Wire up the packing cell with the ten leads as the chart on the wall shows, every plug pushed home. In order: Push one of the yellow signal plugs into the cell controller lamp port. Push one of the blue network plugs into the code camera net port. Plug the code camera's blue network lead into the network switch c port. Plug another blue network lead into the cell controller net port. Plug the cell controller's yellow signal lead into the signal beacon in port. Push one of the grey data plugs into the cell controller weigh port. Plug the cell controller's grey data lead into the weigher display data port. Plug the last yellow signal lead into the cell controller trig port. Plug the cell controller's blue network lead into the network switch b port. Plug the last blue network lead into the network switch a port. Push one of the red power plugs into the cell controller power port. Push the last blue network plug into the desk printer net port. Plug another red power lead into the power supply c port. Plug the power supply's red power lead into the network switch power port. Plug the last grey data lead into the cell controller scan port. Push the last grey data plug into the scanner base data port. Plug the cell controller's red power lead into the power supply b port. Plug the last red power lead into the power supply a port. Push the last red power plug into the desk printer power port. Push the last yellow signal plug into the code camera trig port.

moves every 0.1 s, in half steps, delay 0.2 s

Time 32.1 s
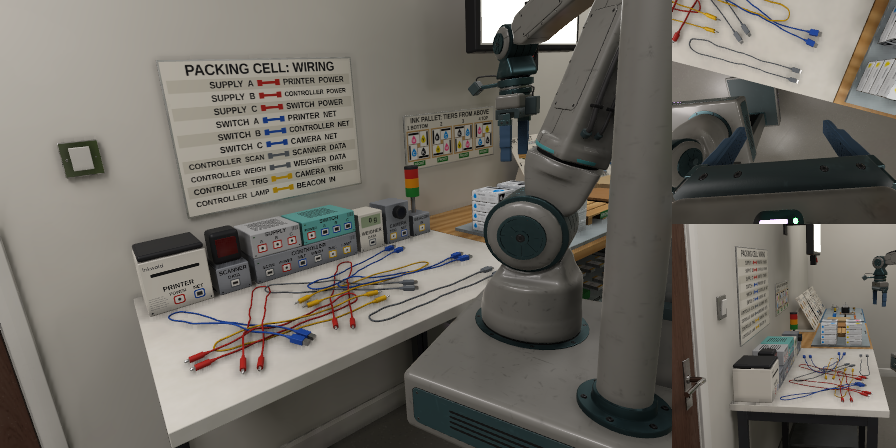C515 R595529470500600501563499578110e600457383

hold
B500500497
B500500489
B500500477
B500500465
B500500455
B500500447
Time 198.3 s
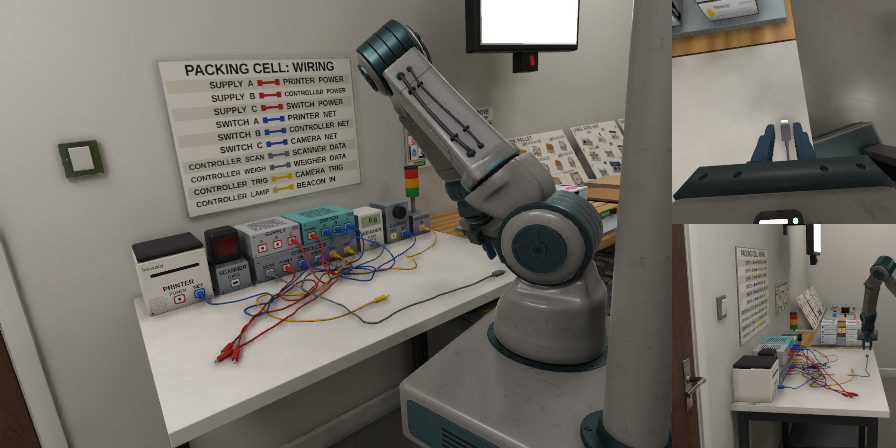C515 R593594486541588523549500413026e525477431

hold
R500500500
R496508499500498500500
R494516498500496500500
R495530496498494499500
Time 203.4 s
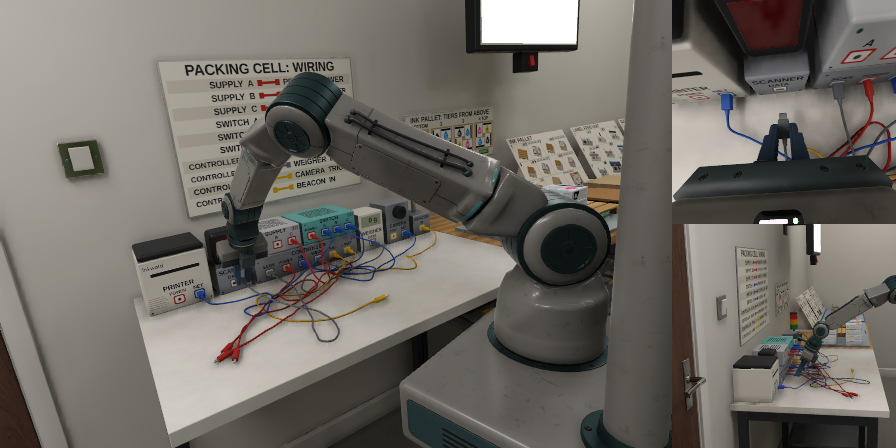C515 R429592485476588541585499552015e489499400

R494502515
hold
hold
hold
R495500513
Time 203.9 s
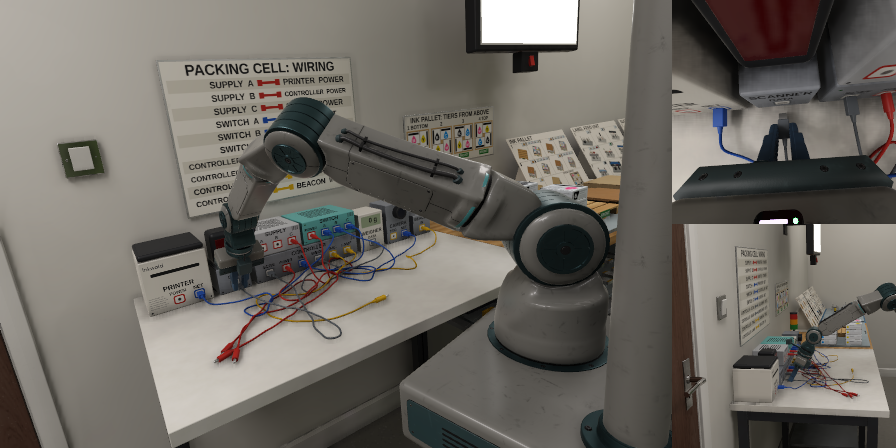C515 R425597491476588540585499552015e487505405

R489500524
R488500526
R489500519
R493500512
R496500509501500503500
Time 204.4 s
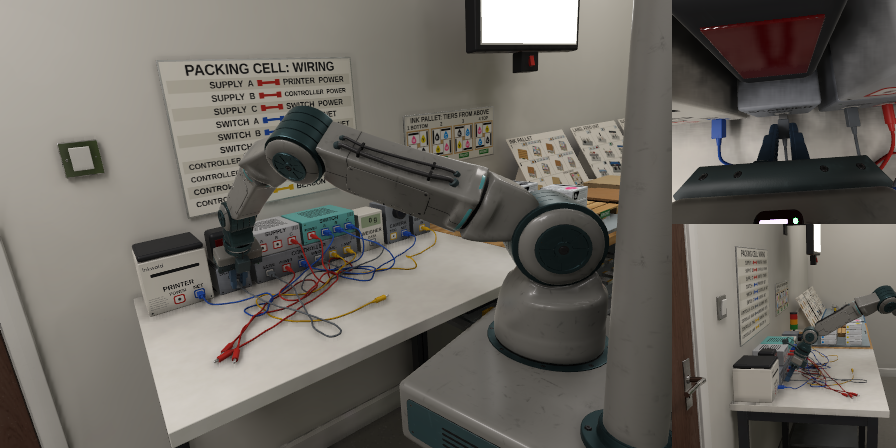C515 R423597495476589540585499552015e486508408

hold
hold
R493500512504500501500
R489502519506500502500
R489502519
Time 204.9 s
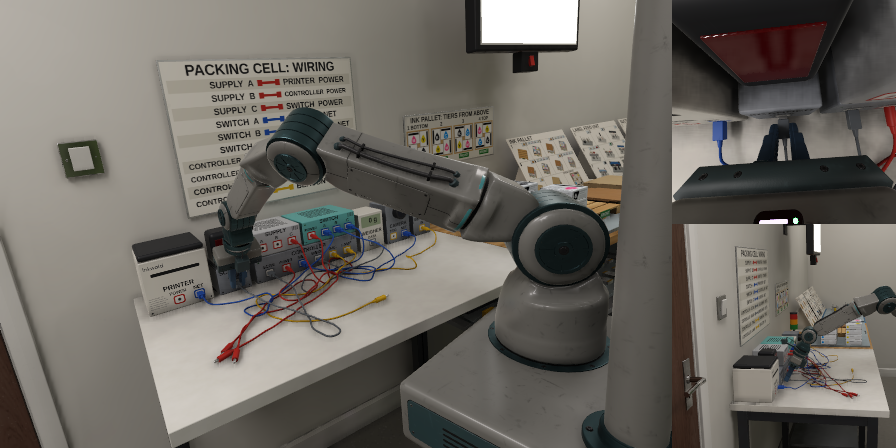C515 R423597495476589539585500553015e486509409

hold
hold
R498500506501500503500
R501500498
R503500497500500500500
hold
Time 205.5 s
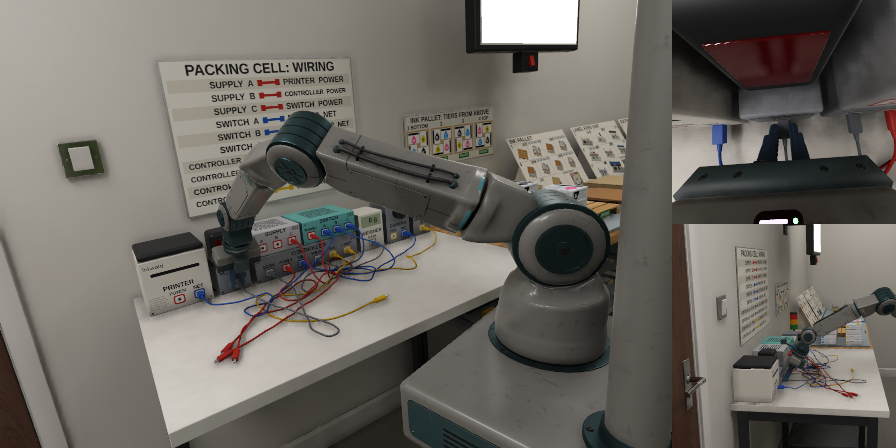C515 R422597496475588540585500553015e486510410

R501500498
hold
hold
R501500496
R501500496500500500511
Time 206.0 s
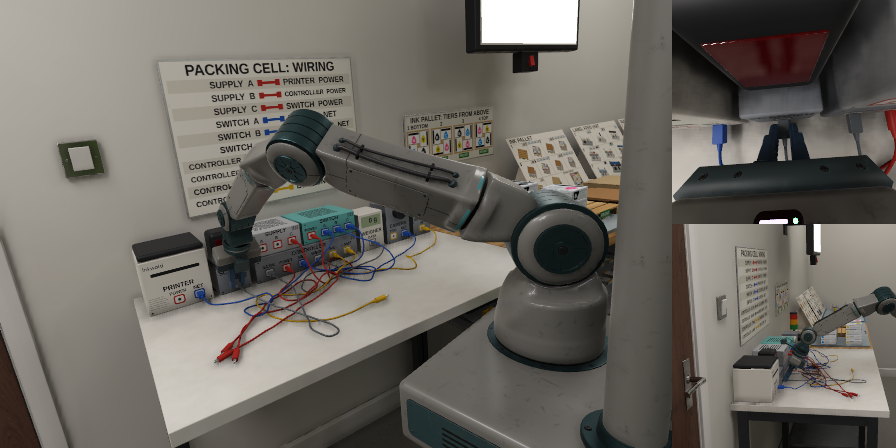C515 R422597496475588540585500553015e486509409

hold
R501498498
hold
hold
hold
R504486495
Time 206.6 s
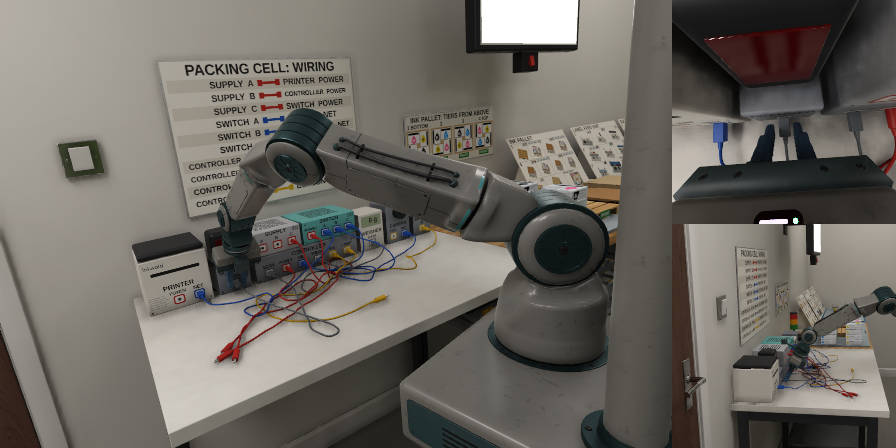C515 R422597496475588540585500553026e486509409

R509472488500498500500
R514458473500490500500
R519454460500478500496e531436480
R518462447500458500500
R516478435500440500500
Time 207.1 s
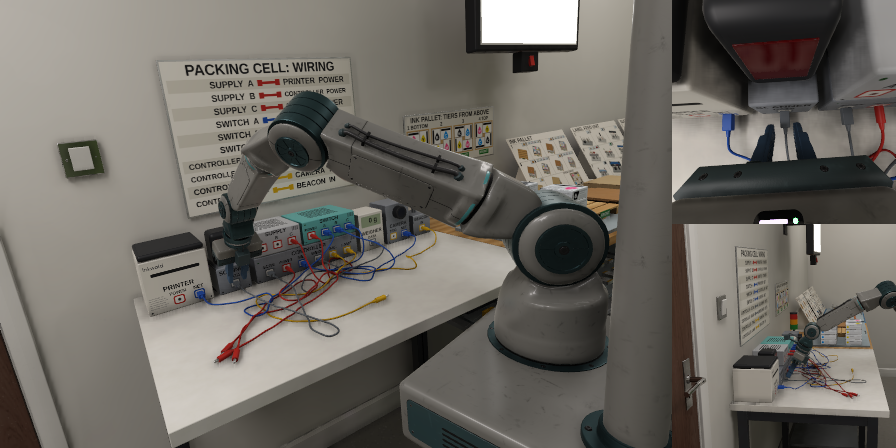C515 R424591492473588539582500557026e488503407

R515486431498428499500
R515488427498424499500
R514488424500422500500
R514490424500422500500
R514494424500422500500
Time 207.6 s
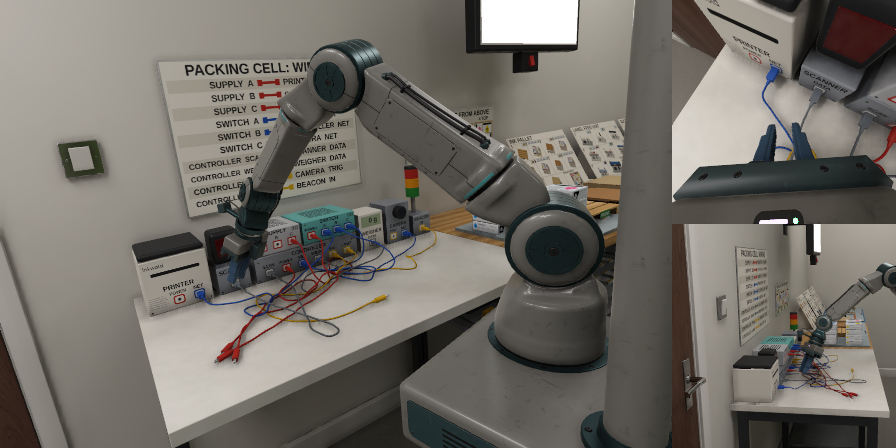C515 R429585474456588518536499593022e505483414

R514498422498422499500
R514500424498422499500e521498529
R515502427498422499500e511504523
R515506425498422499500e503510520
R517508425498424499500
